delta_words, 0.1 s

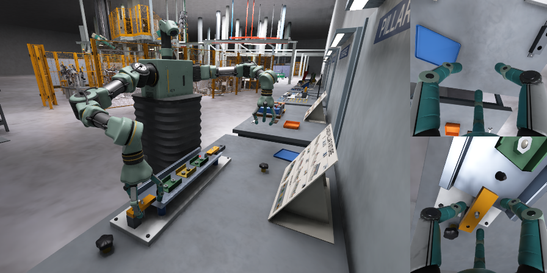R -198 413 530, 9 100 -2, 88 -9 -47, 74, tips 0 -34 146, 43 29 147, -41 28 147. L 341 293 1108, 0 100 -1, -98 0 -21, 69, tips 0 43 147, 37 -22 147, -37 -21 147. Base. Camera 492, 0 33 94, 100 -1 0

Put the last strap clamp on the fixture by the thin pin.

R left 7 up 37 away 3 tipaway 1 tipleft 2 open 5t500489500i499496499m500496499 L right 0 tipaway 0 close 1t500501500i500500500m499500500 B500500500
